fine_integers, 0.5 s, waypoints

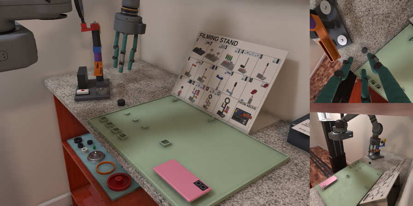R 501 137 1042, -17 7 -98, 98 -10 -17, 50. Camera -2 -810 1386, 52 74 -43, 82 -57 -1
50142,13744,104206,-22074,-19901,1128,4955

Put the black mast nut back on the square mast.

49325,13233,93131,-20684,-21012,1011,4955
